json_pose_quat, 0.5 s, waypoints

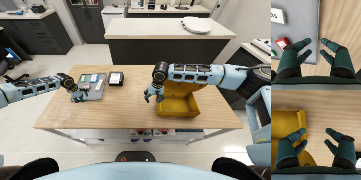R 442 -112 128, -1 0 -100, 0 100 0, 50, tips 19 -33 131, 19 33 131, -19 33 131, -19 -33 131. L 504 384 45, 14 1 -99, -99 -7 -14, 23, tips 19 20 131, 19 -19 131, -19 -20 131, -19 20 131. Base. Head 0 52. Camera 129 1 622, 61 0 -79, 0 -100 0
{"right": {"position": [0.442, -0.112, 0.128], "rotation": [0.003, 0.000, -1.000, 0.000], "gripper": 0.050, "thumb": [0.019, -0.033, 0.131], "index": [0.019, 0.033, 0.131], "middle": [-0.019, 0.033, 0.131], "ring": [-0.019, -0.033, 0.131]}, "left": {"position": [0.504, 0.384, 0.045], "rotation": [0.051, -0.730, 0.679, -0.048], "gripper": 0.023, "thumb": [0.019, 0.020, 0.131], "index": [0.019, -0.019, 0.131], "middle": [-0.019, -0.020, 0.131], "ring": [-0.019, 0.020, 0.131]}, "base": [0.000, 0.000, 0.000], "head": [-0.002, 0.909]}

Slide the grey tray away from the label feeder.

{"right": {"position": [0.441, -0.112, 0.129], "thumb": [0.019, -0.032, 0.131], "index": [0.019, 0.032, 0.130], "ring": [-0.019, -0.032, 0.131]}, "left": {"position": [0.502, 0.383, 0.018], "rotation": [0.050, -0.727, 0.683, -0.048], "gripper": 0.010, "thumb": [0.019, 0.014, 0.131], "index": [0.019, -0.013, 0.131], "middle": [-0.019, -0.013, 0.131], "ring": [-0.019, 0.013, 0.131]}}
